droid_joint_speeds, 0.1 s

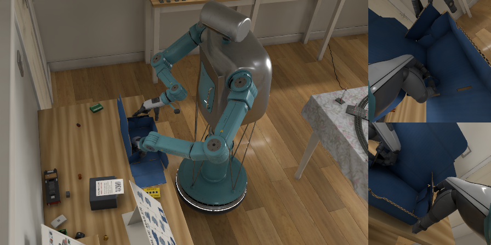R joints 57 9 -86 111 -6 -110 88, 443 3 81, 30 -9 -95, 94 -12 31, 72, tips 15 -12 123, 14 106 123, 6 44 74. L joints 66 49 -79 91 87 -40 -37, 522 186 28, 13 0 -99, -38 92 -5, 0, tips 19 -36 106, 19 -50 107, 6 -46 60. Torso joints 300. Base. Camera 744 1349 1453, -25 -66 -71, -96 29 7

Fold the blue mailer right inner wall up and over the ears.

[0.08, 0.17, 0.03, 0.02, 0.10, 0.31, -0.15, 0.25, 0.000, 0.000, 0.000, 0.000, 0.000, 0.000, 0.000, 0.000, 0.000, 0.04, -0.01, 0.01, 0.02, -0.02, -0.04, 0.06, 0.99, 0.000, 0.000, 0.000, 0.000, 0.000, 0.000, 0.000, 0.000, 0.000, 0.000, 0.000, 0.000, 0.00]
